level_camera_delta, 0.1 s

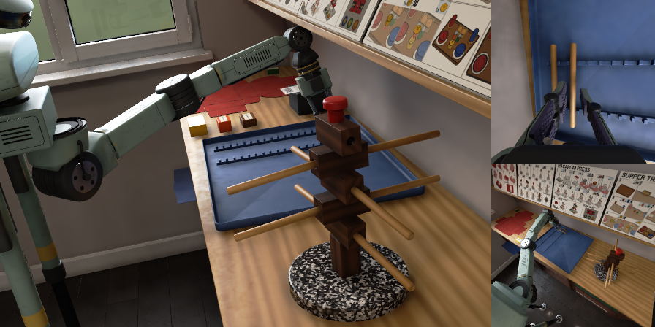R 168 512 1418, 26 96 -15, -96 24 -13, 24. Base. Camera 564, -5 39 92, 99 13 0

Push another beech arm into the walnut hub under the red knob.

R501500500501500500500 B500500500
